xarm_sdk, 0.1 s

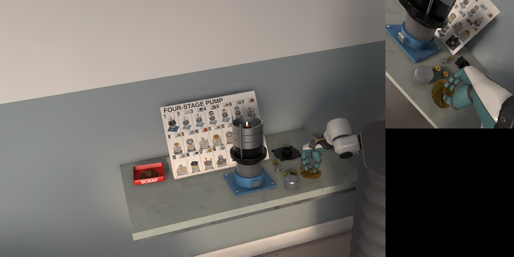R 278 -418 57, 0 0 -100, 74 -67 1, 14, tips 15 31 124, 24 61 126, 5 59 125, -10 43 56, -22 42 51. Base. Camera 247 947 880, 31 -85 -43, -95 -30 -9
arm.set_servo_cartesian([277.7, -417.7, 56.7, 179.6, 0.0, 47.6])
arm.set_gripper_position(122)
arm.move_thumb(14.5, 30.9, 124.0)
arm.move_index(24.0, 60.6, 125.7)
arm.move_middle(5.4, 58.8, 124.9)
arm.move_ring(-10.4, 42.6, 56.0)
arm.move_little(-21.9, 41.8, 51.1)
base.move(0.0, 0.0, 0.0)

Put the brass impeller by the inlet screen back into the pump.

arm.set_servo_cartesian([287.9, -415.9, 102.5, 180.1, -0.2, 47.1])
arm.set_gripper_position(3)
arm.move_thumb(16.6, 50.8, 117.6)
arm.move_index(21.7, 49.1, 121.6)
arm.move_middle(5.7, 50.8, 121.4)
arm.move_ring(-10.6, 42.9, 55.8)
arm.move_little(-21.2, 40.9, 51.7)
base.move(-0.1, -0.1, 0.0)
